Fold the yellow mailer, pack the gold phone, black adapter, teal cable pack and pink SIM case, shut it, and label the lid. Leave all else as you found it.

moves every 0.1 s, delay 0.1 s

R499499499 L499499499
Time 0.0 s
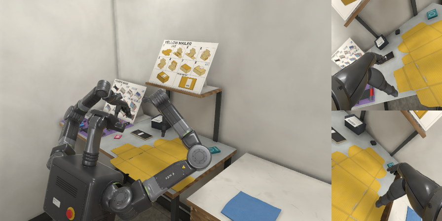C520 R505626522500600500560500580096t515488623i521606624m504606625r487607622l472604602e532625455 L437627564500600500440500420096t515512623i521394624m504394625r487393622l472396602e366626572

R499496498 L499497498
R498491498e498494499 L499491497e500494498
R498484497501500499500e497487496 L498484497501500499500e499488496
R497479496e495480493 L497478496e498483495
R498475496e494477493 L498476497e500482495
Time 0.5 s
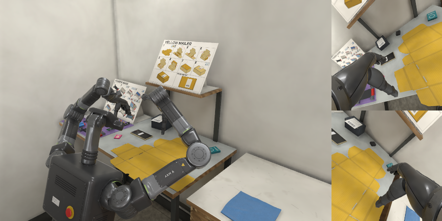C520 R504621521500600501560499580096t515488623i521606624m504606625r487607622l472604602e531622454 L437623564501600500440501420096t515512623i521394624m504394625r487393622l472396602e366623571

R499472498e493475494 L499472498e503480494
R500474500e493476494 L500474499e502480494
R500480500e495480494 L500479499e500483495
R500481500501500500500e496481494 L500481500501500500500e500484496
R499478499e495478493 L499478500e499482495
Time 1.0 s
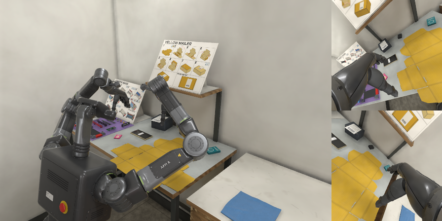C520 R504609521500600501560499580096t515488623i521606624m504606625r487607622l472604602e527610451 L437611563501600501440501420096t515512623i521394624m504394625r487393622l472396602e366613568

R499478498e495477493 L499478499e498481494
R499478498e494477494 L499478499e499481494
R500480499e495480496 L500480499e500483495
R500481500e495480496 L500482500e499483495
R500481500e495479496 L500481499e499483495
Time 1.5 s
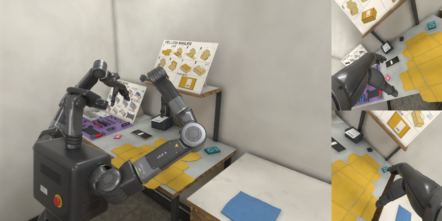C520 R504599521500600501560499580096t515488623i521606624m504606625r487607622l472604602e525599448 L437600563501600501440501420096t515512623i521394624m504394625r487393622l472396602e366604565

R500480500e495479496 L500480499e500483495
R500480499e495479496 L500479499500500500500e500482495
R500481499e495479496 L500480499e500483496
R500482500500500500500e496480497 L500482500e500484496
R500478500e495477497 L500479500e500482496
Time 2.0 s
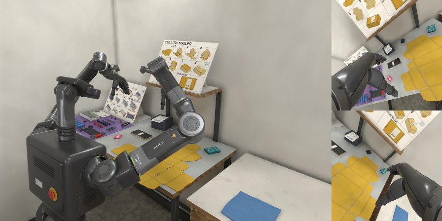C520 R504589521500600501560499580096t515488623i521606624m504606625r487607622l472604602e522588445 L437591563501600501440501420096t515512623i521394624m504394625r487393622l472396602e365594563

R500477500e494475497 L500477500e501480495
R500479500500500500500e495477497 L500479500500500500500e501482496
R500480500e496479498 L500480500e502483496
R500479500e496477498 L500479500e502482496
R500478500500500500500e496476497 L500478500500500500500e503482496
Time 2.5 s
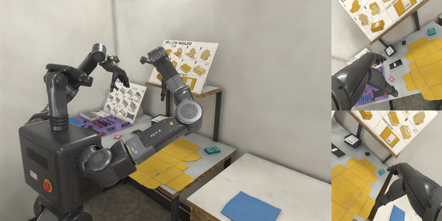C520 R504579521500600501560499580096t515488623i521606624m504606625r487607622l472604602e520577443 L437580564500600501440501420096t515512623i521394624m504394625r487393622l472396602e366585561

R500481499e497478497 L500481500e503484497
R500484500e498481497 L500484500e502486498
R500491500e499488498 L500490500499500500500e501491499
R500496500499500500500
L500499499
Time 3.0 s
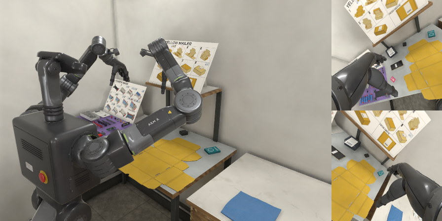C520 R505572522500600500560500580096t515488623i521606624m504606625r487607622l472604602e519567442 L437573564500600500440500420096t515512623i521394624m504394625r487393622l472396602e367578559

hold
hold
hold
hold
B496501503
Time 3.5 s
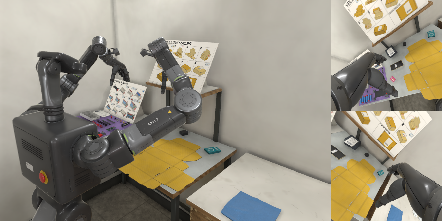C520 R505572522500600500560500580096t515488623i521606624m504606625r487607622l472604602e518566442 L437573564500600500440500420096t515512623i521394624m504394625r487393622l472396602e367578559

B484505511
B469509520
B458511527
R490494494501500499500 B458511527
B468509521
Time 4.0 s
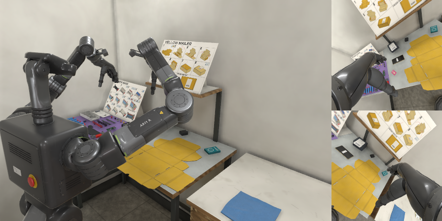C520 R489572519500600500554500584096t515488623i521606624m504606625r487607622l472604602e509566440 L419573558500600500445500416096t515512623i521394624m504394625r487393622l472396602e352578551

B484505510
hold
hold
hold
R496496496
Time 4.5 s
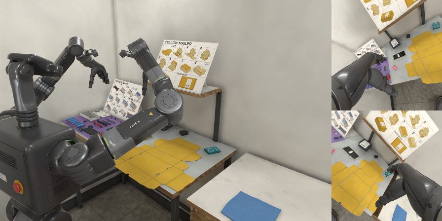C520 R484573519499600499553501585096t515488623i521606624m504606625r487607622l472604602e502567440 L413574556500600499448499415096t515512623i521394624m504394625r487393622l472396602e342578543

L492495494
hold
hold
hold
hold
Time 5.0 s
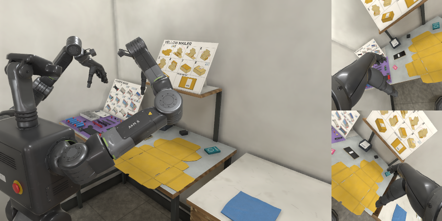C520 R482572518500600500552500585096t515488623i521606624m504606625r487607622l472604602e502566440 L411573554500600500448500415096t515512623i521394624m504394625r487393622l472396602e341578543

hold
hold
R498499498
R497501499500500502500
R495504502501500506500
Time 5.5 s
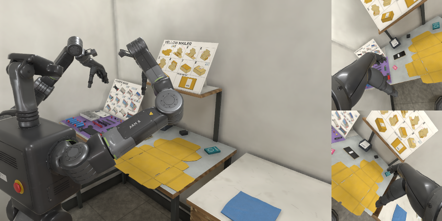C520 R482572518500600500552500585096t515488623i521606624m504606625r487607622l472604602e503567440 L411573554500600500448500415096t515512623i521394624m504394625r487393622l472396602e341578543

R493507503501500509500e502503499
R490509504501500512500e503504498
R486510504501500516500e504507498
R483511505502501520500e506511497
R481512505501502523500e506512498
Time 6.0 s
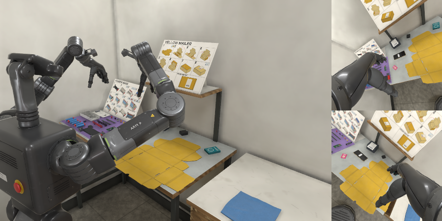C520 R476577521479598501551510585096t515488623i521606624m504606625r487607622l472604602e504569439 L411573555500600500448500415096t515512623i521394624m504394625r487393622l472396602e341578543

R479511505500503527500e507512495
R476509505500504531500e507513496
R475506505499506535500e508515494
R475501504497507538500e508517494
R477496504495509542500e508517493
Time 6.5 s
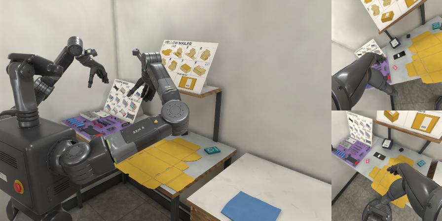C520 R463581524433574504545536581096t515488623i521606624m504606625r487607622l472604602e507575437 L411573555500600500448500415096t515512623i521394624m504394625r487393622l472396602e341578543

R482490505494511544500e508519493
R486484507491513548500e508521492
R489476510489514551500e507520492
R487465515488514555500e505516498
R485457519487513556500e502512502
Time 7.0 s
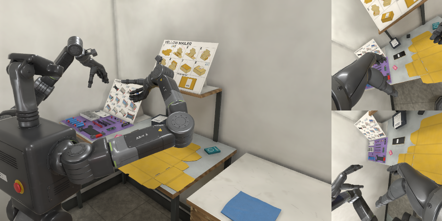C520 R454571528401504517514574566096t515488623i521606624m504606625r487607622l472604602e511584434 L411573555500600500448500415096t515512623i521394624m504394625r487393622l472396602e341578543

R487454523484512557500e499510507
R495456526481511557500e498510509
R505461528478510559500e497510511
R515475530474509560500e497511511
R523486532471509561500e497507509
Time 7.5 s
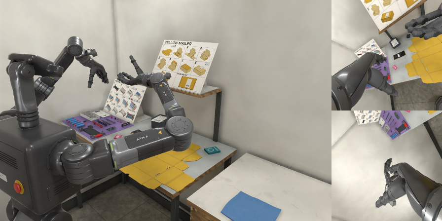C520 R453547543445431547446572543096t515488623i521606624m504606625r487607622l472604602e511590437 L411573555500600500448500415096t515512623i521394624m504394625r487393622l472396602e341578543

R528503534468508560500
R529518534466508561500
R528534532465508560500
R523548527464508558500
R517560521464509555500
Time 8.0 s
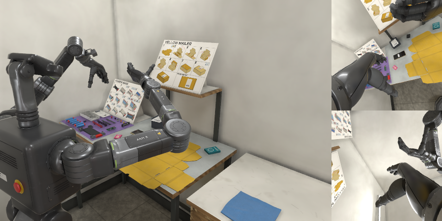C520 R471556561524457587405507530096t515488623i521606624m504606625r487607622l472604602e509594441 L411573555500600500448500415096t515512623i521394624m504394625r487393622l472396602e341578543

R510570514463510553500e496512509
R504577506462511552500e495516511
R504580498463513549500e496521508
R509579491464515545500e496526506
R512574484466515541500e496529504
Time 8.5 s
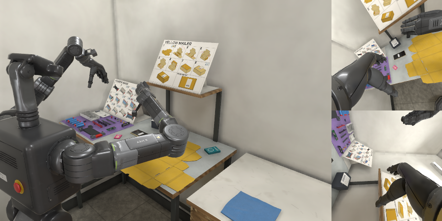C520 R476597566539549578434457561096t515488623i521606624m504606625r487607622l472604602e507601446 L411573555500600500448500415096t515512623i521394624m504394625r487393622l472396602e341578543

R510567478467514536500e496527502
R508560473468513532500e497524499
R508547470470511527500e498517498
R512536469473510522500e500512496
R515525469476508518500e501507496
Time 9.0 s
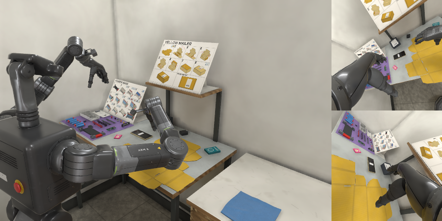C520 R480630552508595529474474593096t515488623i521606624m504606625r487607622l472604602e506614445 L411573555500600500448500415096t515512623i521394624m504394625r487393622l472396602e341578543

R515517470479506516500e501505497
R512511472482504514500
R509507475484502512500
R507504479487501510500
R505502482490501508500
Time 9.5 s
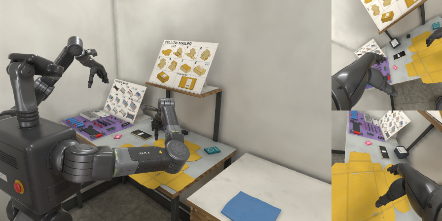C520 R485638537484599496485502599096t515488623i521606624m504606625r487607622l472604602e507616443 L411573555500600500448500415096t515512623i521394624m504394625r487393622l472396602e341578543

R503501486493501506500
R501500490495500504500
R500499495497500502500
hold
hold
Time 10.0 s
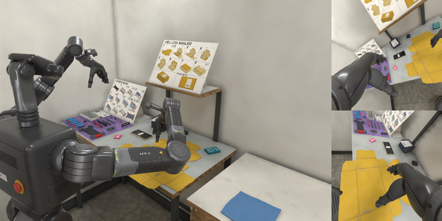C520 R487638532476596486485510598096t515488623i521606624m504606625r487607622l472604602e508616441 L411573555500600500448500415096t515512623i521394624m504394625r487393622l472396602e341578543

R499499499
hold
Lt501499500i500499500
Lt524485503i501491496m500495499r500499500
Lt552455494i502480490m500483497r499490497l499497498
Lt557427475i505465476m500470490r498479491l496495496
Lt528412457i505469475m500463481r496475486l491488490
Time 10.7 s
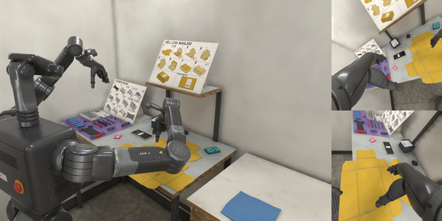C520 R486638532476596486485511598096t515488623i521606624m504606625r487607622l472604602e508616442 L411573555500600500448500415094t542496625i522387621m504387624r487390621l472395602e341578543

Lt493428458i503483484m500472482r496475482l489482483
Lt480458475m500486489r497485487
Lt486484491i500501501r499495496l497496495
Lt493500502i495515514m500513510r500504504l499498498
Lt493515510i490545528m500558521r502533518l501513510
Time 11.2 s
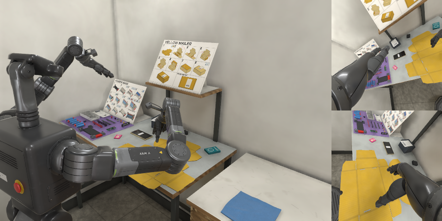C520 R487638532476596486485511598096t515488623i521606624m504606625r487607622l472604602e508616441 L411573555500600500448500415032t562400576i526358598m504348604r483359601l461380589e341578543

Lt486530512i491576526m501596495r505580508l507549514
Lt475540505i497575512m502587460r507592468l515576490
Lt471539495i500546500r505562450l514564460
Lt477529492i500517497r503520458l514527458
Lt487515495i500507498m501502493l504503477
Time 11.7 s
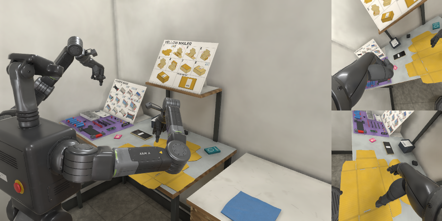C520 R486638532476596486485511598096t515488623i521606624m504606625r487607622l472604602e508616441 L411573555500600500448500415000t535440586i517445627m506455585r490459584l474458583e341578543

Lt494503497i501504499m500500494r500499494l500500493
Rt501501500i500501500 Lt499502499i501503499m500500495l500499497
Rt524515503i501509496m500505499r500501500 Lt499501499l500500499
Rt552545494i503520490m500517497r499510496l499502498
Rt557573475i505535476m500530490r498521491l496505496
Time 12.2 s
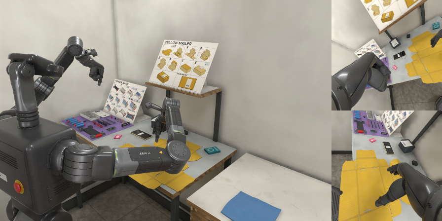C520 R487638532476596486485511598096t521491624i521607624m504607625r487607622l472604602e508616442 L411573555500600500448500415000t522455581i518452625m506456574r490460567l478461560e341578543

Rt528588457i505531475m500537481r496525487l491513490
Rt493572458i503517484m500527482r496525482l489518484
Rt480542475i501505494l492515485
Rt485516491i500499501r499506495l497503496
Rt493501502i495485514m500489509r500496503l499500500
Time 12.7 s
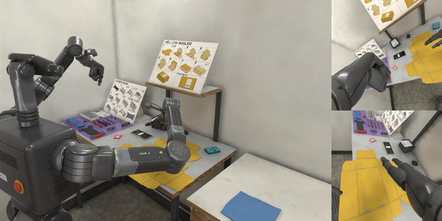C520 R486638532476596486485511598035t566597578i527643598m504650605r483640602l461621588e508616442 L411573555500600500448500415000t521455580i518452625m506456574r490459566l478461560e341578543

Rt494485510i490455528m500446522r501465519l501487510
Rt486470512i492424526m501406499r505419508l507451514
Rt475459505i496425511m502411465r507409468l515424490
Rt470459496i499454500m502451450r505439449l514437463
Rt477471492i501478496l514472461
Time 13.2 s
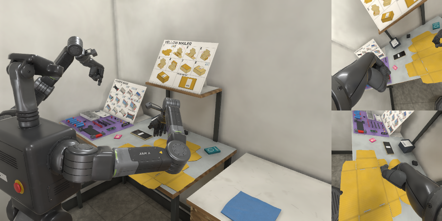C520 R486638532476596486485511598000t545573589i517570629m505557607r488559609l464566603e508616441 L411573555500600500448500415000t521455580i518452625m506456574r490459566l478461560e341578543

Rt487485495i500493498l505496477
Rt495497497r500500494l501500492
R500501498501501500500t498499499i500498499l500500496 L502505499501501499500
R503506496504504498500t499499499i500499500 L512521499502504497500e489507502
R505511494507508496500l500500499e505514479 L521538499504506495500e482511502
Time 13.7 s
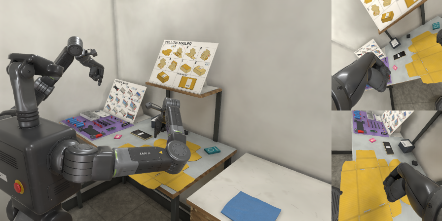C520 R487639531476596487486510598000t522545581i517548624m506544575r490540567l478538561e508616441 L412574555501600500447500415000t521455580i518452625m506456574r490459566l478461560e341578543

R507514492509510495500 L525547498504508494500e483520504
R506515492510510496500e504514485 L526549498504508493500e492529505
R506514493510510496500e505512474 L526547499504508493500
R506513493510510496500 L527546499505508493500
R505515492509510495500 L526547498505508494500e502538503
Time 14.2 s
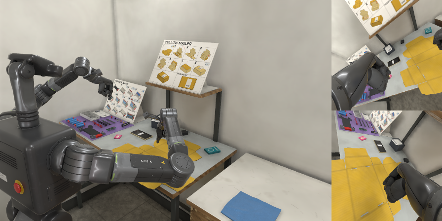C520 R490645529482598504502496600000t521544581i517548625m506544575r490540566l478538560e511623429 L424596555511599506438512423000t521456580i518452625m506456574r490459566l478461560e335589545

R505514492509509495500 L526547498504508493500
R505514492509509495500 L525547499504508493500
R506515493509510496500 L525547499505508493500
R505515493509510496500 L526547498505508493500
R505515493509510495500 L526547499505508493500
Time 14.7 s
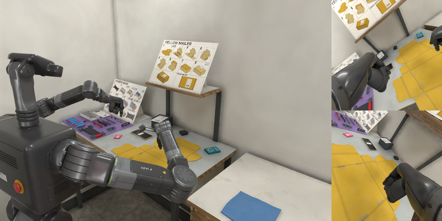C520 R494653527492597522517480596000t521544581i517548625m506544575r490540566l478538560e511628417 L438620555522597512430525433000t521456580i518452625m506456574r490459566l478461560e337607546

R505514493509510495500 L525547500504508493500
R505514494510510495500 L525547499504508493500e505529494
R505515494510509495500 L526548499505508493500
R505517494509509495500 L525547500505507494500
R505519493509510496500 L526547500505507493500
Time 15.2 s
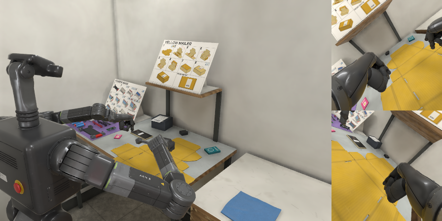C520 R497661524505592538531462587000t521544581i517548625m506544575r490540566l478538560e509637409 L452644555535592515424537446000t521456580i518452625m506456574r490459566l478461560e339623543

R503523494508509496500 L524546501504507493500
R502525496505505497500 L521548500504507494500
R501525498502502498500 L514545500503505496500
R500521500 L507538500e506520489
R498517500 L502528501e503514491
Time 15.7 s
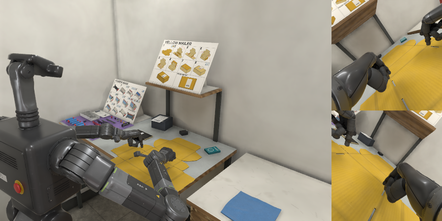C520 R500672522515587546538452579000t521544581i517548625m506544575r490540566l478538560e502647403 L464668555545588516422547458000t521456580i518452625m506456574r490459566l478461560e344638537

R499514500 L499522501e501511493
R497512498 L497518498
R492508492 L491510492500499499500
R486508487499499501500 L484507485500498500500i499499500
R481507483499498501500e500499485 L479506480499497501500i500507498
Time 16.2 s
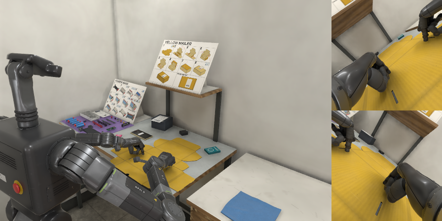C520 R499678521515587547538450578000t521544581i516552626m506544575r490540566l478538560e500650402 L464678554547587517423549459000t521456580i517447626m506456574r490459566l478461560e344644533

R478506480499497501500i501492498e500498483 L476505478i501511497
R479506480498497500500i502490497 L477505478499498501500
R483506484i502489497 L481505482500498501500i502512497
R490506491498499501500i502488496 L489505490i502511496
Ri502487496 Li501509497
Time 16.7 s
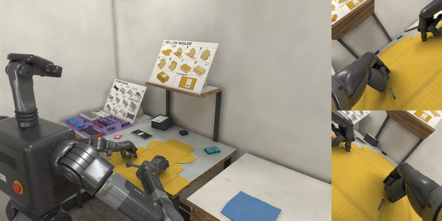C520 R490678513514586548535450579000t521544581i516555627m506544575r490540566l478538560e500650395 L454678544547586519425550456000t521456580i516446626m506457574r490459566l478461560e334650529

hold
Ri502489496 Li501509497
R498507498i502489496 L498506500
R496507495i502488495 L496506497499499502500i502510497
R494507492498499500500i502488496 L493506493i502511496
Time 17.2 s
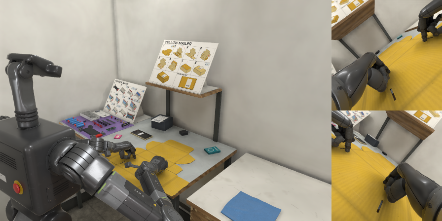C520 R489678512513586548535450579000t521544581i517552626m506544575r490540566l478538560e500649394 L453678543547586520425550456000t521456580i516447626m506457574r490459566l478461560e334650529

R494507492i502488496 L493505492i502512496
R496506495i502488496 Li502514495
R498495499497499502500i503485494 L498495497i502513495
R500480503496497502500 L499480498499499502500i503514494e502488509
R502476511493493503500 L496471489499496502500i502510496e504489508
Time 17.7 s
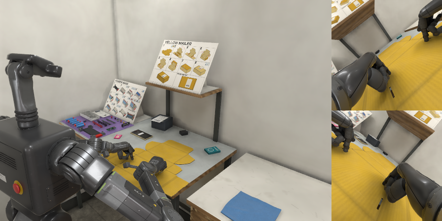C520 R488677510512588547534452581000t521544581i519542622m506544575r490540566l478538560e500649393 L451676541545587519425549455000t521456580i518457623m506457574r490459566l478461560e332651528

R503483518489490504500i499501500 L491471475499493503500i500500501
R504494522486488506500i498506503 L487480461499490504500i499494503
R503497523486487507500 L486484457499488505500i499496501
R504497523487487507500i499505502 L485487455499487505500i499496501e527516488
R504498522487487506500i499504501 L485487455499488506500i499498501e533514487
